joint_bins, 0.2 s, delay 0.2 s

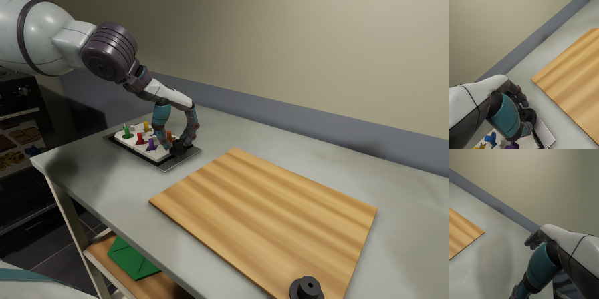R joints 10 66 83 126 80 -114 25, 383 -622 232, 1 0 -100, 94 -34 0, 119, tips 21 -14 152, 30 130 154, 6 130 155. L joints 145 40 -103 123 70 -60 58, 667 -7 60, 0 1 -100, -84 54 1, 34, tips 21 -31 153, 34 -85 154, 9 -85 154. Torso joints 278. Camera 175 -281 362, 83 24 -51, 29 -96 3

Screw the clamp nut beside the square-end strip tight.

128 128 128 128 128 128 128 255 128 128 128 128 128 128 128 128 128 117 129 138 115 171 132 45 72 128 128 128 128 128 128 128 128 128 128
